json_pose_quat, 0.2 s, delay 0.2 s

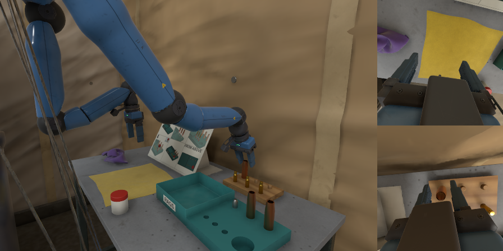R 710 -166 90, 42 4 -91, 8 -100 0, 44. L 382 216 171, 9 0 -100, 0 -100 0, 94. Base. Camera -5 -685 399, 60 78 -18, 79 -61 0
{"right": {"position": [0.710, -0.166, 0.090], "rotation": [0.009, -0.975, -0.040, -0.217], "gripper": 0.044}, "left": {"position": [0.382, 0.216, 0.171], "rotation": [0.000, -0.999, -0.001, -0.043], "gripper": 0.094}, "base": [0.000, 0.000, 0.000]}

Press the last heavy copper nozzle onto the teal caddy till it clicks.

{"right": {"position": [0.710, -0.166, 0.055], "rotation": [0.009, -0.975, -0.040, -0.218]}, "left": {"position": [0.381, 0.216, 0.172]}}
